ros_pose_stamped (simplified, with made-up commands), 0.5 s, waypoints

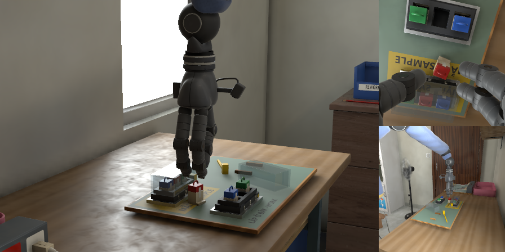R 762 247 99, 0 0 -100, 1 100 0, 40, tips 0 -32 176, 15 31 178, -15 31 178. Camera 448 1283 406, 30 -93 -21, -95 -31 0
pose: {position: {x: 0.7622, y: 0.2467, z: 0.0994}, orientation: {x: -0.003, y: -1.000, z: 0.001, w: 0.001}}
gripper: {position: 0.0403}
thumb: {thumb_x: 0.0000, thumb_y: -0.0316, thumb_z: 0.1764}
index: {index_x: 0.0152, index_y: 0.0311, index_z: 0.1785}
middle: {middle_x: -0.0152, middle_y: 0.0312, middle_z: 0.1780}

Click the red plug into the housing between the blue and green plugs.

pose: {position: {x: 0.7609, y: 0.2460, z: 0.0816}, orientation: {x: -0.007, y: -1.000, z: 0.000, w: 0.002}}
gripper: {position: 0.0296}
thumb: {thumb_x: 0.0000, thumb_y: -0.0266, thumb_z: 0.1759}
index: {index_x: 0.0152, index_y: 0.0251, index_z: 0.1775}
middle: {middle_x: -0.0152, middle_y: 0.0262, middle_z: 0.1780}
